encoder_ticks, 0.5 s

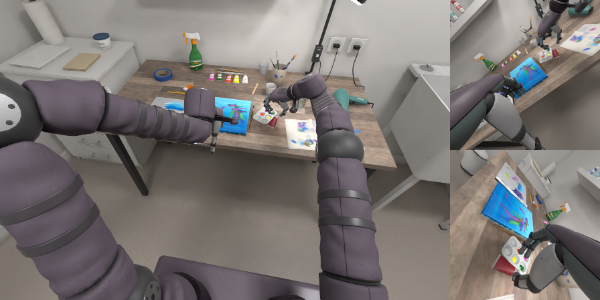R joints -10 70 -34 45 -121 -51 76, 856 -87 78, 27 -6 -96, 39 92 5, 37, tips 15 16 139, 24 68 141, 6 68 141, -9 32 70, -22 32 63. L joints 13 16 27 129 -90 30 85, 577 137 158, 0 0 -100, -100 0 0, 114, tips 15 24 137, 21 -109 141, 4 -109 140, -13 -110 136, -28 -111 118. Torso joints 424. Camera 50 14 715, 64 11 -76, 17 -99 0
1931,2846,1661,2561,669,1473,2913,37,15,16,139,24,68,141,6,68,141,-9,32,70,-22,32,63,2192,2225,2359,3519,1024,2388,3012,114,15,24,137,21,-109,141,4,-109,140,-13,-110,136,-28,-111,118,424

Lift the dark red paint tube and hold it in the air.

2025,2997,1572,2323,826,1379,2937,37,15,16,139,24,68,141,6,68,141,-8,32,70,-22,32,63,2191,2222,2361,3517,1033,2389,3005,114,15,24,137,21,-109,141,4,-109,140,-13,-110,136,-28,-111,118,422
